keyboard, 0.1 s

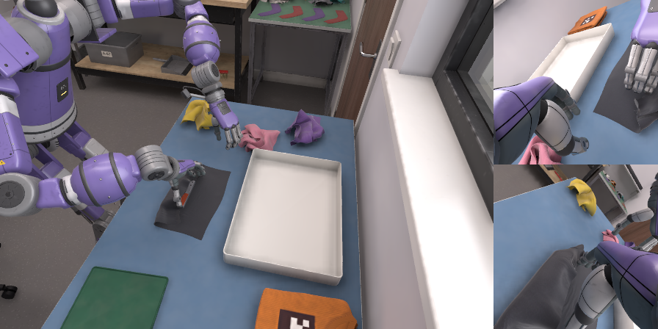R -158 728 645, 24 97 -7, 24 1 97, 96, tips 15 -20 119, 21 109 123, 4 114 121, -13 114 117. L -55 674 810, 0 100 0, -66 -1 75, 39, tips 14 -20 124, 21 -74 125, 4 -74 125, -13 -75 122. Base. Camera 762, 2 69 72, 100 -3 0

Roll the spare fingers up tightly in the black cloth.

-
